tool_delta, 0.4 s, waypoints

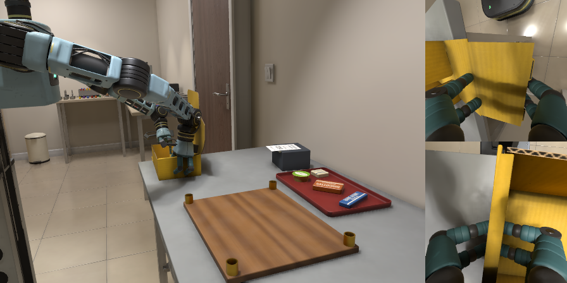R -138 394 1102, -23 97 -10, -39 0 92, 3, tips 19 -11 108, 19 9 107, -19 4 107, -19 -17 107. L -224 412 1434, 21 81 -55, -17 58 79, 74, tips 19 46 131, 19 -44 129, -19 -31 115, -19 49 131. Base. Camera 401, -1 24 97, 100 4 0

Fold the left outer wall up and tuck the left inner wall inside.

R500501503500500500497t500509495i500493497m500497498r500506496 L499504501494501499498t500500500i500501500m500505495r500498500 B500500500
